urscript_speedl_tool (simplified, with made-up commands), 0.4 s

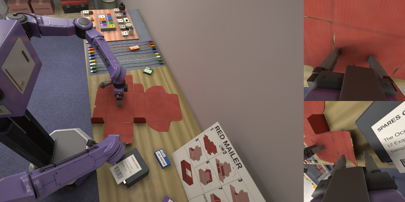R -95 754 321, -3 88 47, 5 47 -88, 56. L -116 817 641, 0 100 0, 6 0 -100, 94. Base. Camera 832, 7 79 61, 100 -9 0

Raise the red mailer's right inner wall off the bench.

right: speedl(in_tool([0.002, -0.043, 0.059, 0.00, 0.00, 0.00]), a=5)
right: rq_move(102)
left: speedl(in_tool([0.000, 0.000, 0.000, 0.00, 0.00, 0.00]), a=5)
left: rq_move(0)
set_base([0.000, 0.000, 0.000])
